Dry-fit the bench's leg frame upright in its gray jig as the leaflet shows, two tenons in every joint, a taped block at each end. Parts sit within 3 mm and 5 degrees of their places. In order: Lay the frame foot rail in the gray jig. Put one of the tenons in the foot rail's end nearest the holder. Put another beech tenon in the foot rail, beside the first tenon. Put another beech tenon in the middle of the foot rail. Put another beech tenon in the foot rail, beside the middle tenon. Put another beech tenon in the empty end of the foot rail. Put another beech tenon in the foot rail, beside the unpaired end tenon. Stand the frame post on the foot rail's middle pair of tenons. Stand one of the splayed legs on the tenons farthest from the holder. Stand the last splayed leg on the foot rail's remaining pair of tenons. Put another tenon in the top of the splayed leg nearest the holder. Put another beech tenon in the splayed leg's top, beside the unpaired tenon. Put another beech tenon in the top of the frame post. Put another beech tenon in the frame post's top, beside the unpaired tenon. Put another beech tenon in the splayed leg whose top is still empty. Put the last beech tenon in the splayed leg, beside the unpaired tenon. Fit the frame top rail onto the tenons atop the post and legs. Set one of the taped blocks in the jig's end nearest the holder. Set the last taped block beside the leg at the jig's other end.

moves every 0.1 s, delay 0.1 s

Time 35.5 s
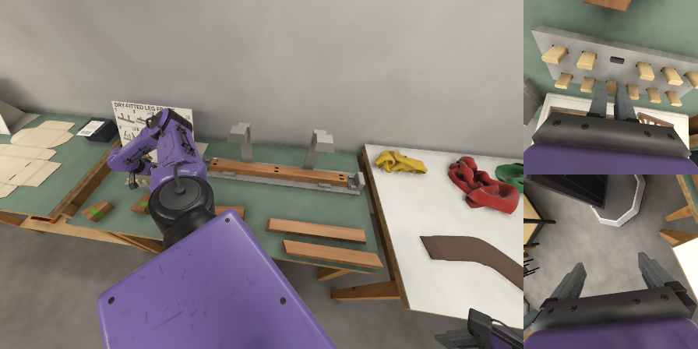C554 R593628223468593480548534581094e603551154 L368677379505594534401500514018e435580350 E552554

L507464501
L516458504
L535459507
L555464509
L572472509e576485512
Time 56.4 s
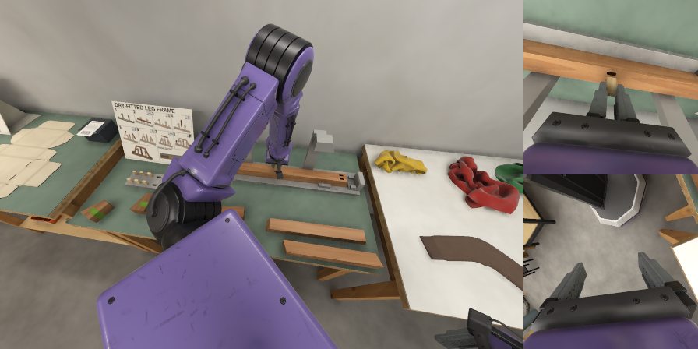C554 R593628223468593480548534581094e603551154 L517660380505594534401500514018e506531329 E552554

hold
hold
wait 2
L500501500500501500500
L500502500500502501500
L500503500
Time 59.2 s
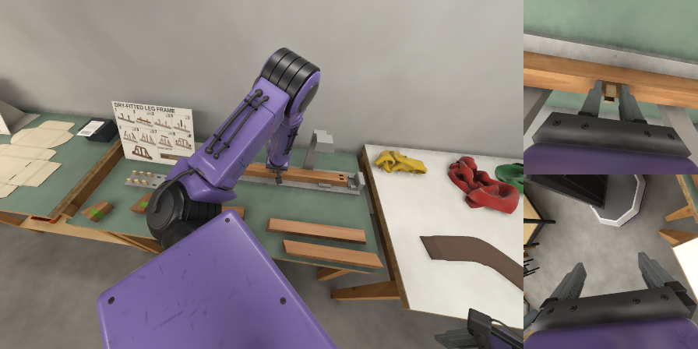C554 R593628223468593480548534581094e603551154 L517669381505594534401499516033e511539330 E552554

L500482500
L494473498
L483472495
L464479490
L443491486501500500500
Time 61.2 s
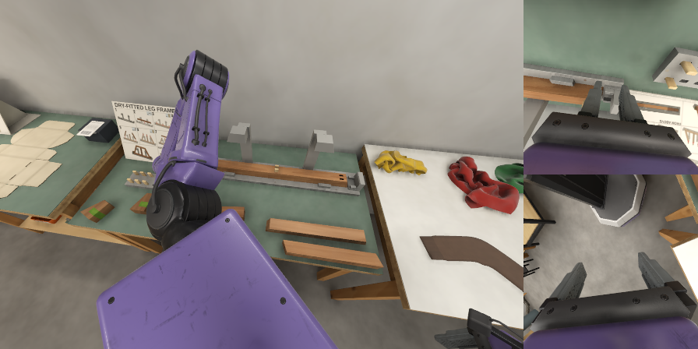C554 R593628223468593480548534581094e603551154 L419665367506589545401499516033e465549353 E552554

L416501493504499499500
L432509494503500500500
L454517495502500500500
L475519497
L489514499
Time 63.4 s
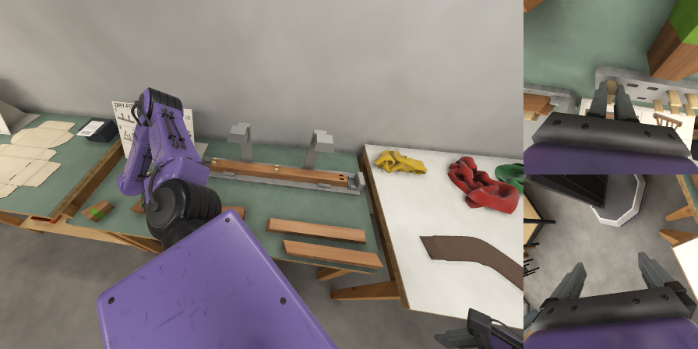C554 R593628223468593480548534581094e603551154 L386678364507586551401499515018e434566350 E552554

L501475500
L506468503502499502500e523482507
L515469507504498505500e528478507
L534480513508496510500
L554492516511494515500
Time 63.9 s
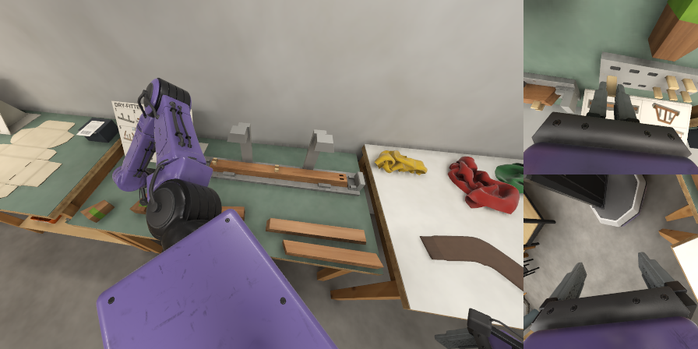C554 R593628223468593480548534581094e603551154 L388668365504585553401496513018e440561352 E552554

L571502516513493517500
L582505511512493517500
L587505506511494516500
L589503502510494515500
L589501499508495513500
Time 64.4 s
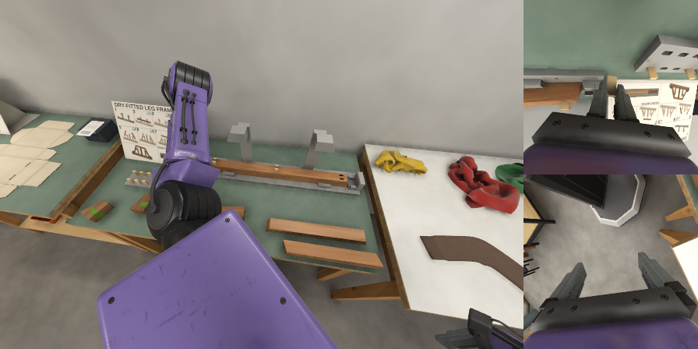C554 R593628223468593480548534581094e603551154 L417668371482573565403474503018e456553354 E552554

L590499496507495511500e542498500
L591497495506496509500e542499498
L591496494505497508500e543500496
L592494493504498507500e543500494
L592493492503498505500e544499491
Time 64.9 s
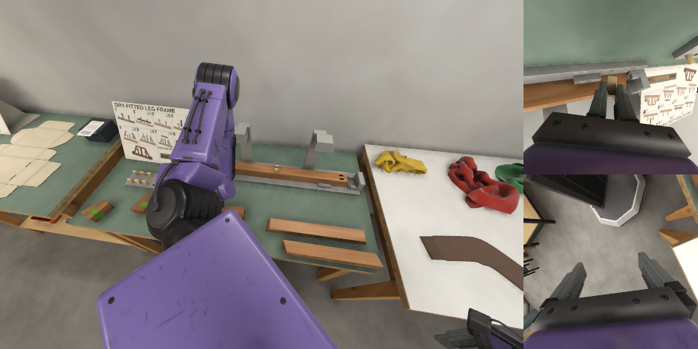C554 R593628223468593480548534581094e603551154 L452668371469563571408461494018e473552354 E552554

L593491492502498503500e541499489
L593491492501499502500
L593489492
L593488492499500500500
L593488493498500498500
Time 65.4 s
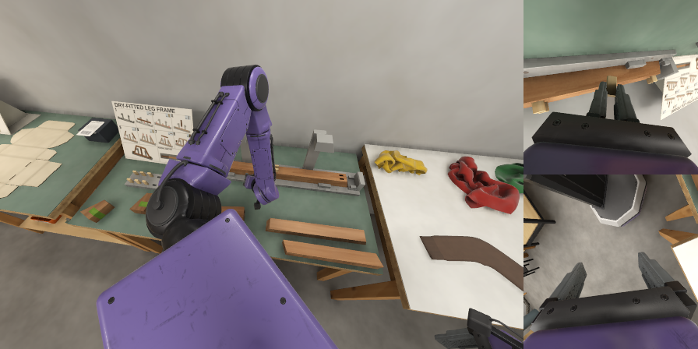C554 R593628223468593480548534581094e603551154 L488664368465560572410457492018e490552350 E552554

L594487493497501497500
L594487494497501496500
L595486495496502495500
L595486497495503493500
L595486498494503491500
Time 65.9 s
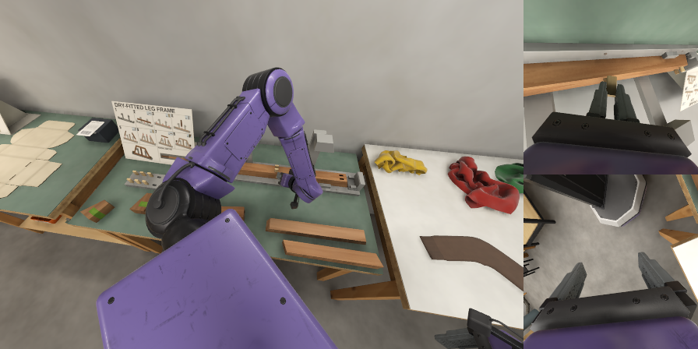C554 R593628223468593480548534581094e603551154 L524659366468564570408460494018e503551343 E552554

L595486500493504490500
L595487502492505489500
L596488505490505487500
L596489509489506485500
L594492513488507483500
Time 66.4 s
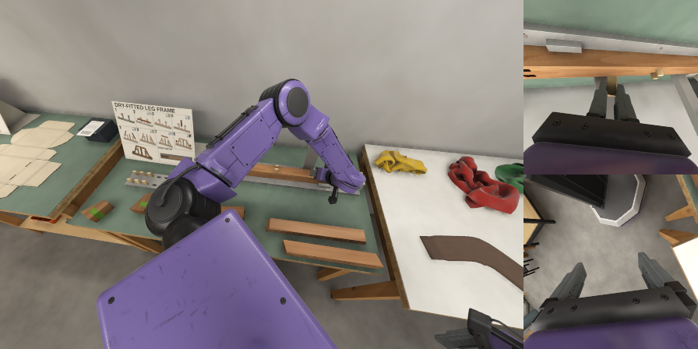C554 R593628223468593480548534581094e603551154 L561655367480574564404472502018e511554338 E552554

L588497517488507482500
L576505519488507482500
L560513520490506484500
L538520516493505488500
L520523511
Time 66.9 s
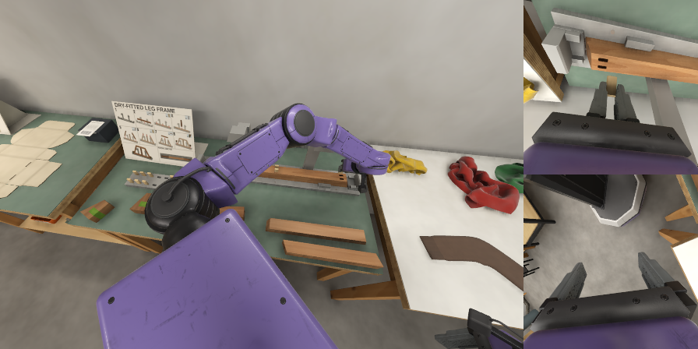C554 R593628223468593480548534581094e603551154 L592655372501586551401494512018e517567335 E552554

L508518506
hold
hold
hold
L499501501
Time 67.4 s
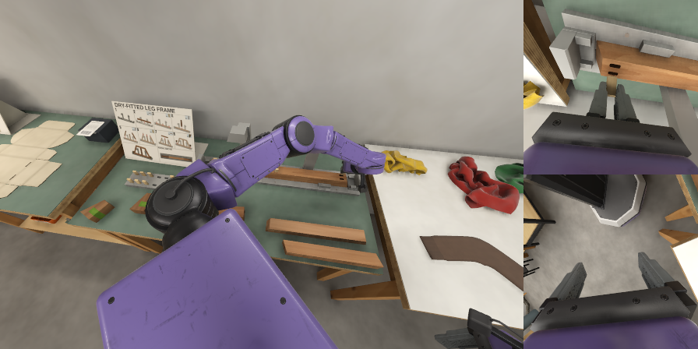C554 R593628223468593480548534581094e603551154 L595661374507587550401499514018e518574334 E552554

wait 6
L500502501500501500500
L500504501
L500506501
L500507500
L500507500
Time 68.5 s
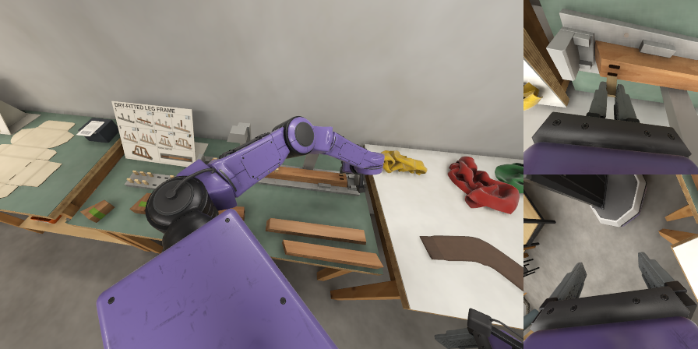C554 R593628223468593480548534581094e603551154 L595662375507586550401499515018e518575334 E552554

L500507500
L500508500
L499508500
L500509500
L500508500
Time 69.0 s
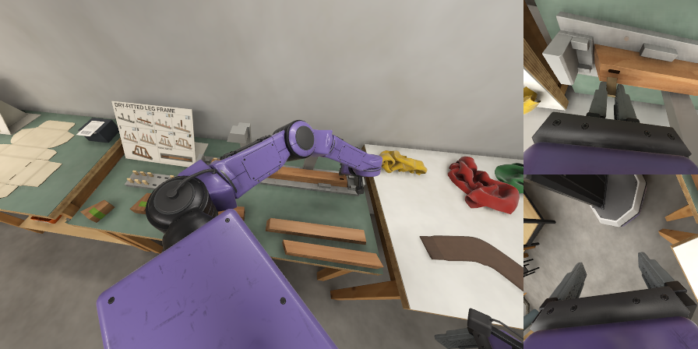C554 R593628223468593480548534581094e603551154 L595665375507586550401499515018e519577333 E552554

L500508500
L500507500
L500506500
hold
hold
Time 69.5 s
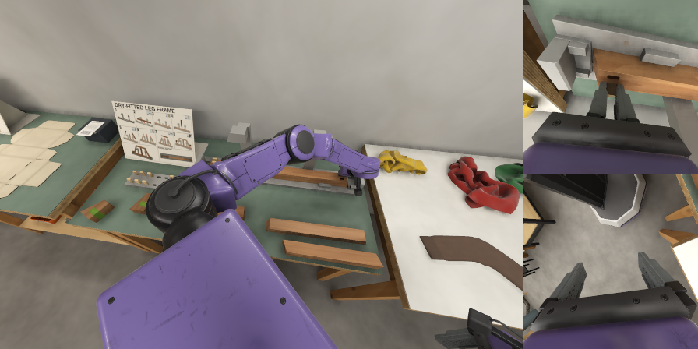C554 R593628223468593480548534581094e603551154 L595668375507586550401499515018e520579332 E552554

hold
L500500500500500499514
hold
hold
L499499500500500500500
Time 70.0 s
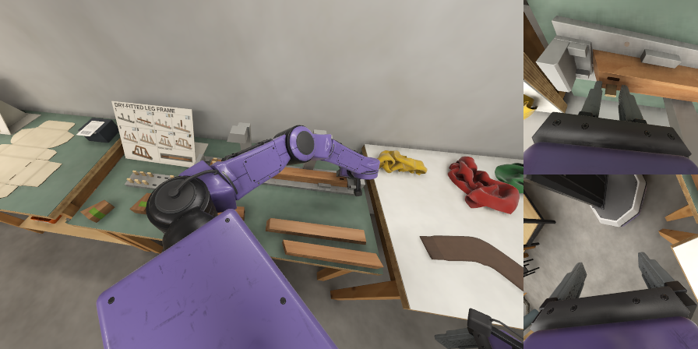C554 R593628223468593480548534581094e603551154 L595668375507586550401500515032e519580332 E552554

L499498500
L499488500
L499477500
L489471498502500500500
L475473494504500500500
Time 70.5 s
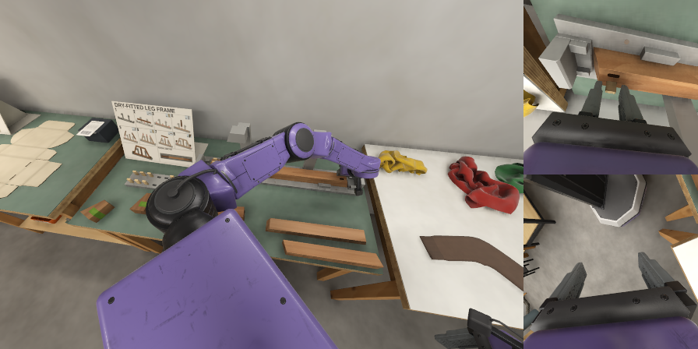C554 R593628223468593480548534581094e603551154 L595666375507586550401500515032e519577333 E552554

L452483490507500499500e467458528
L432492488509500498500
L417502488509500498500
L410507488509500498500
L407510489508500499500
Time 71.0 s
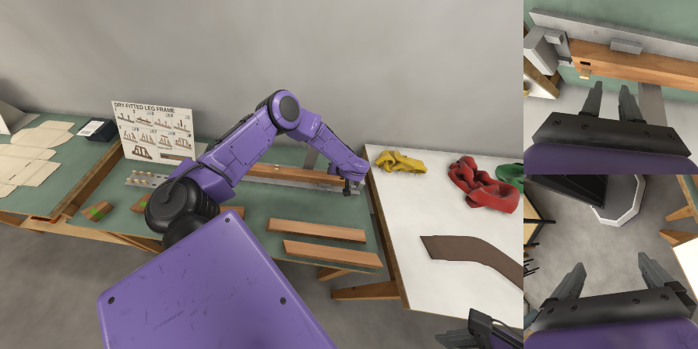C554 R593628223468593480548534581094e603551154 L577659372509581558401500516032e507561343 E552554

L406512490507500499500
L405512492506499499500e454487518
L405512494505499499500e452492517
L405512496
L405511497503500500500
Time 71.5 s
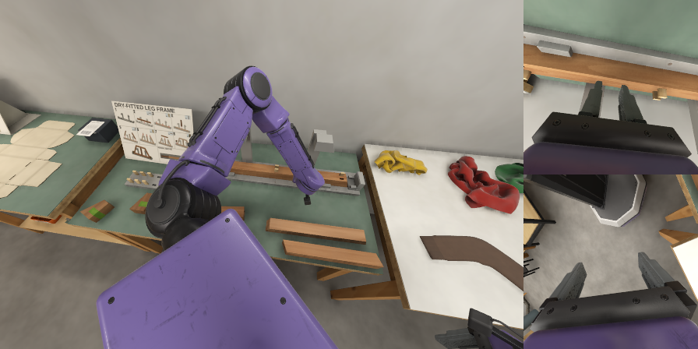C554 R593628223468593480548534581094e603551154 L542663369511575565401501516032e489554351 E552554

L405511499
L405510499502499500500
L405509501501499500500
L406508501500499500500
L406506502
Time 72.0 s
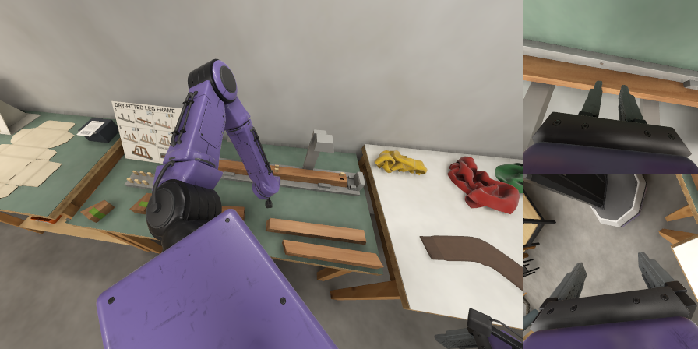C554 R593628223468593480548534581094e603551154 L505667368511573567401500516032e468552354 E552554

L406505502498499501500
L405504503497499501500
L405503505496499501500
L404501506495499501500e480485490
L404500507494500502500e484488492
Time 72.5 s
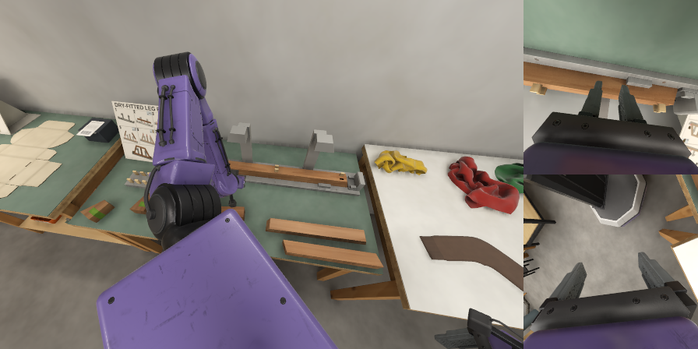C554 R593628223468593480548534581094e603551154 L469669370511575565401501516032e454546351 E552554

L404498507492500502500e485490492
L404497508491500502500
L404495508490499502500
L405493508489499503500
L405492508487499503500
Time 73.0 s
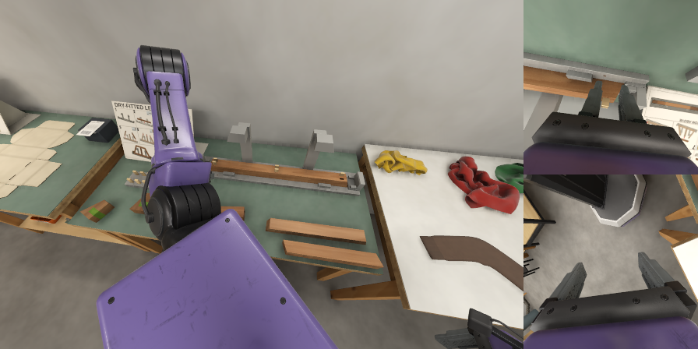C554 R593628223468593480548534581094e603551154 L432668373510581558401502516032e447543348 E552554

L406491508485499503500
L411493507484499504500
L420496506484499504500
L440505504487499503500
L462514502491499502500
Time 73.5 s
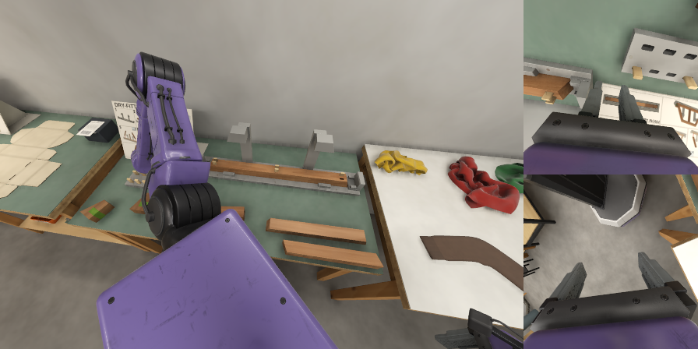C554 R593628223468593480548534581094e603551154 L397666376507591542401501515032e442548349 E552554

L481515501
hold
hold
L500501500
hold
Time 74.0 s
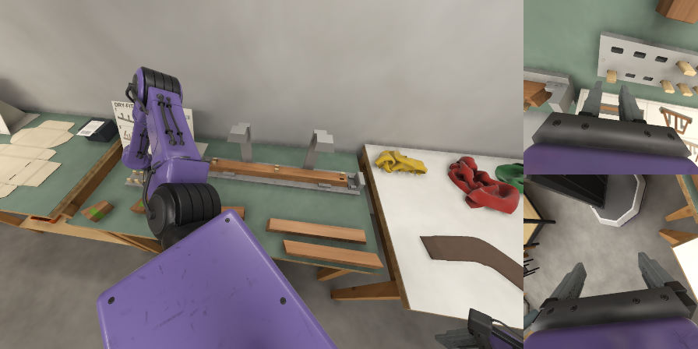C554 R593628223468593480548534581094e603551154 L388670376505594535401501514032e438554349 E552554

hold
hold
L501508499500501500500
L501515499
L501521499
L500522499
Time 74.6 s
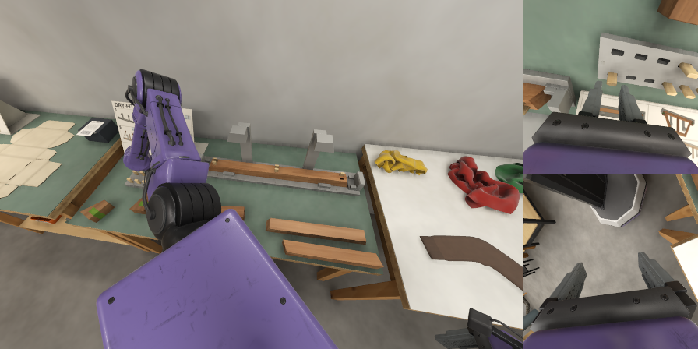C554 R593628223468593480548534581094e603551154 L388672376506594535401500515032e437555349 E552554

L500517500
L500510499500500501468
hold
hold
hold
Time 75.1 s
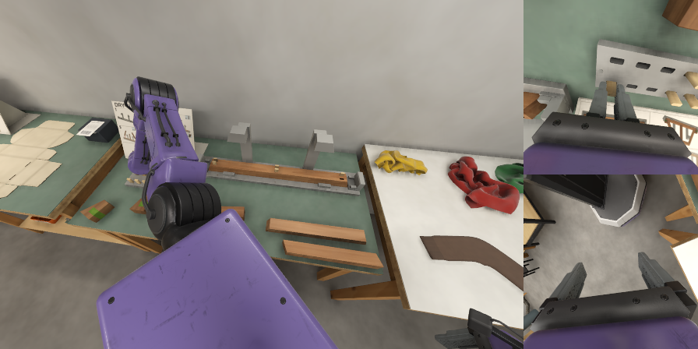C554 R593628223468593480548534581094e603551154 L388677376505594535401500515018e435558349 E552554

L500498500
L500487500e504491500
L501475500e511483501
L507467500502500500500e517476501
L517467500504500501500e521473501
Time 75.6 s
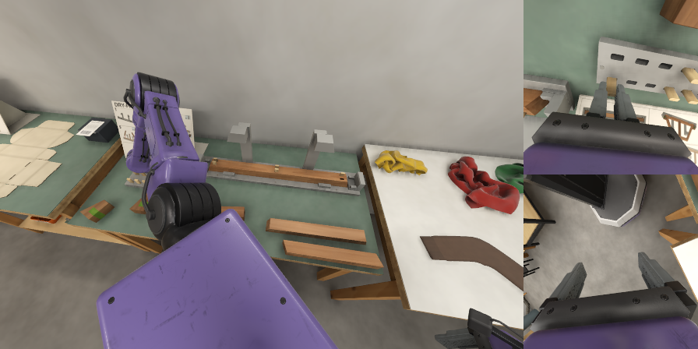C554 R593628223468593480548534581094e603551154 L388673376505594535401500515018e436556349 E552554

L537477498508500503500
L558488497512501505500
L575498493514501506500
L585502490515501506500
L589504487513500506500
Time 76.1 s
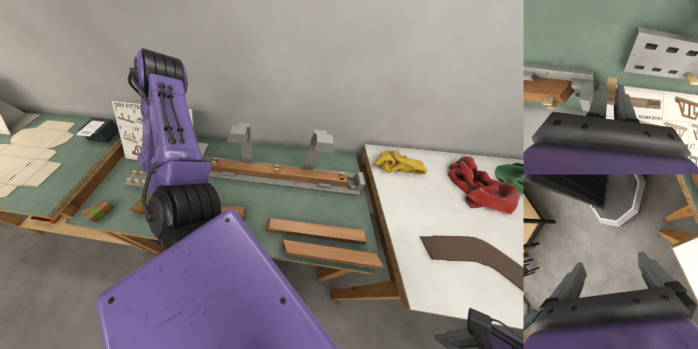C554 R593628223468593480548534581094e603551154 L406667375501588547401493515018e445545349 E552554

L589504486512500506500
L589503485510500506500
L589502484509500505500
L589500484508500504500
L589499484507500504500
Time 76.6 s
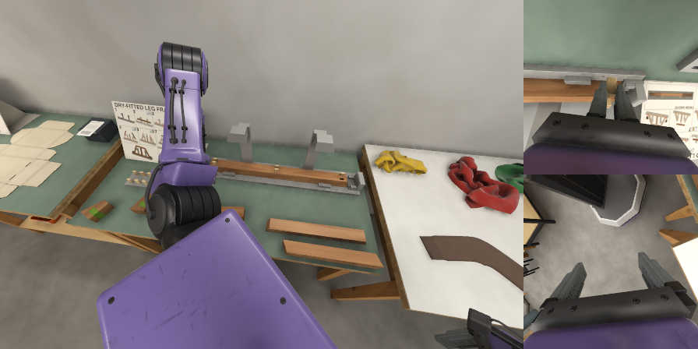C554 R593628223468593480548534581094e603551154 L441668371495580560402484513018e458542350 E552554

L590498484506500503500e538507503
L591497484505501502500e539508501
L592496485
L592495486502501501500
L592493487
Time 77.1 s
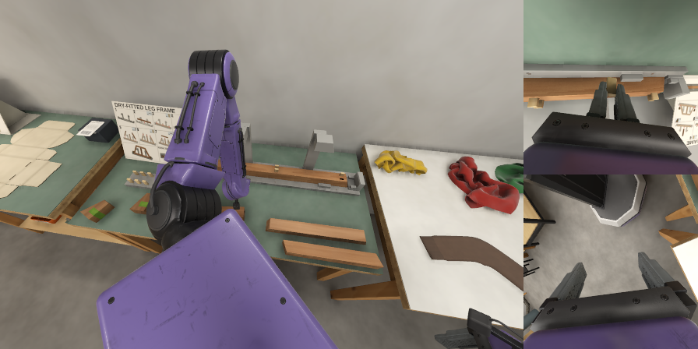C554 R593628223468593480548534581094e603551154 L476667366492574566403479512018e474545351 E552554

L593492488500500500500
L593491488498500499500e536501489
L593490490e533502489
L593489491496500498500e529502489
L593488493495500498500
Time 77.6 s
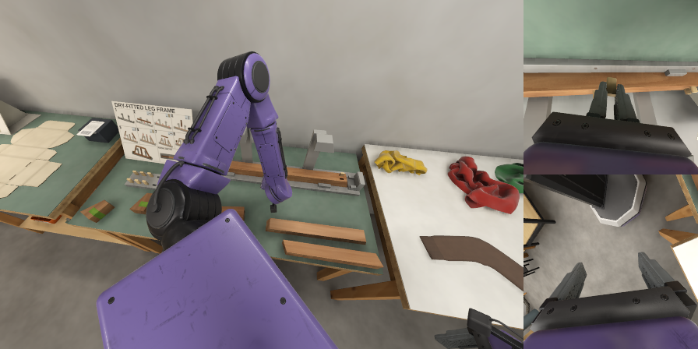C554 R593628223468593480548534581094e603551154 L512664362492575566403479512018e490545348 E552554

L593487495493500497500
L593487497492500496500
L593487500491500495500
L593486503489500495500
L593486506488500494500
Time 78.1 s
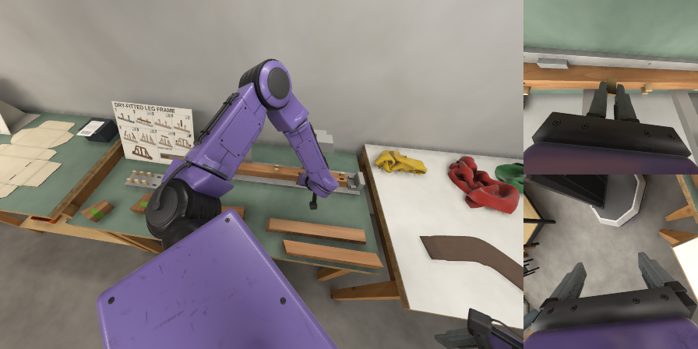C554 R593628223468593480548534581094e603551154 L548659361494580559402483513018e501548343 E552554

L592487510486500494500
L589489514485500493500
L583493517485500493500
L570500519486500493500
L556508519488500493500
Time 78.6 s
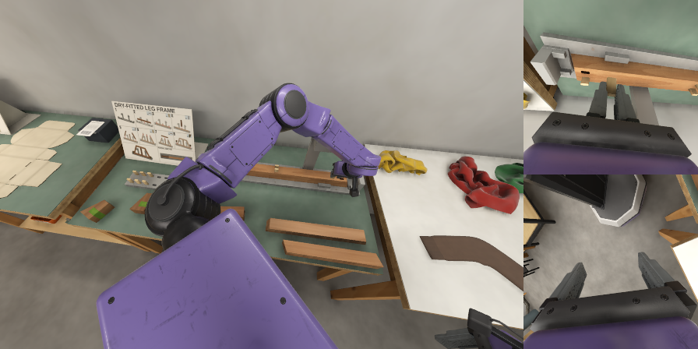C554 R593628223468593480548534581094e603551154 L582655365499590543401493514018e511558339 E552554

L536516515492500495500
L519520510
L507517505
L501510503500500499500
hold
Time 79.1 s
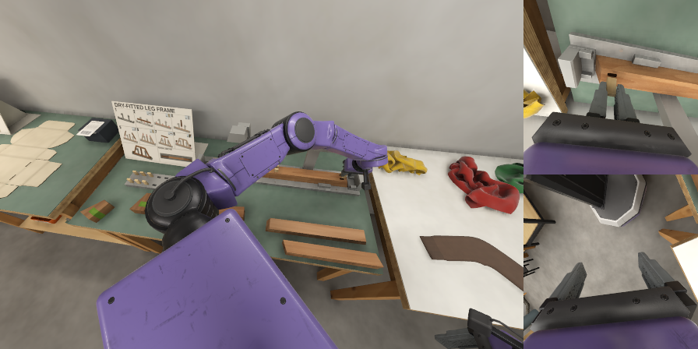C554 R593628223468593480548534581094e603551154 L594660369504594534401499514018e518572334 E552554

hold
hold
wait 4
L499501501500501500500
L499503501500502500500
L499505501
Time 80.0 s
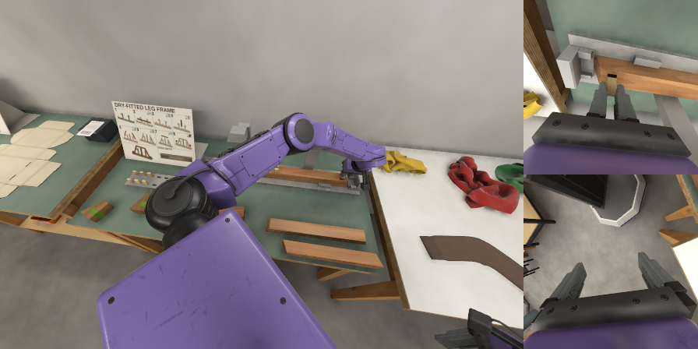C554 R593628223468593480548534581094e603551154 L594661370505594534401499515018e518572334 E552554

L500507500
L500507500
L500508500
L500508500
L500508500
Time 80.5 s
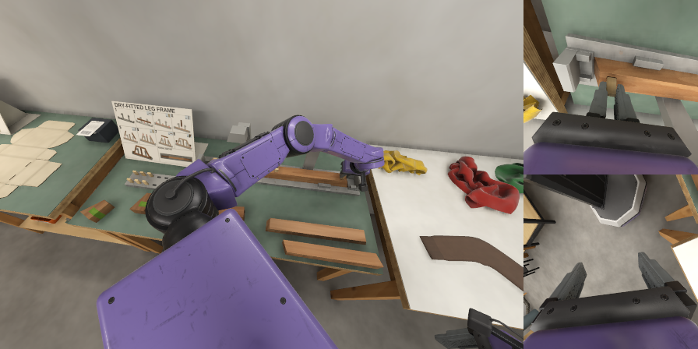C554 R593628223468593480548534581094e603551154 L594663370505594534401499516018e518574334 E552554

L500509500
L500508500
L500508500
L500508500
L500508500
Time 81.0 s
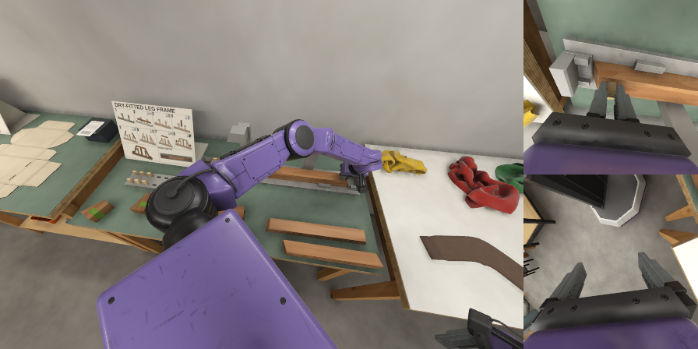C554 R593628223468593480548534581094e603551154 L594667370505594534401499516018e519576334 E552554

L500506500
hold
hold
hold
L500502500500500500515
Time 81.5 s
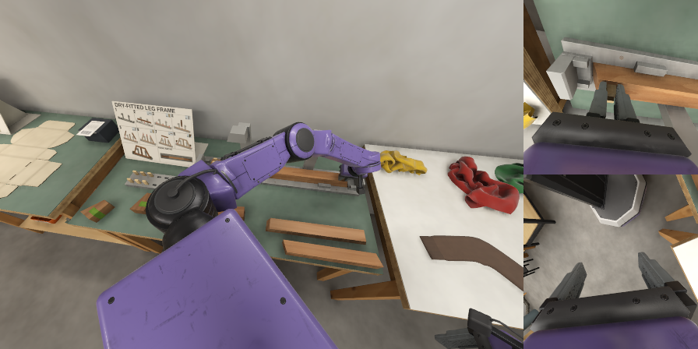C554 R593628223468593480548534581094e603551155 L594668370505594534401500516018e519578333 E552554

hold
L500501501
L500492500
L499480500
L494472498502503500500
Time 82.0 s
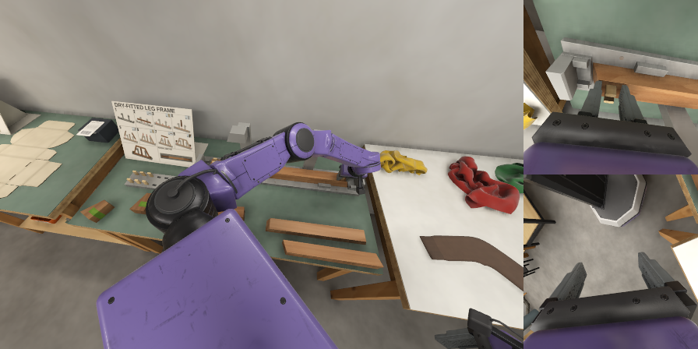C554 R593628223468593480548534581094e603551154 L594668370505594534401499516033e519578333 E552554

L485472496505506501500
L467481490510514504500
L446492485516521508507
L428503482520528512500
L417510482520532516514
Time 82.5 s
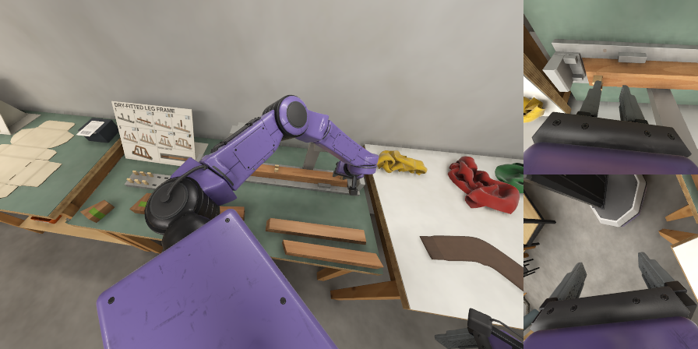C554 R593628223468593480548534581094e603551154 L584660367507589544405493530040e513564339 E552554

L412514484518532520500
L411515486515531523504
L419513489512527523500
L433510491508522521500e496485497
L453506494505514515500
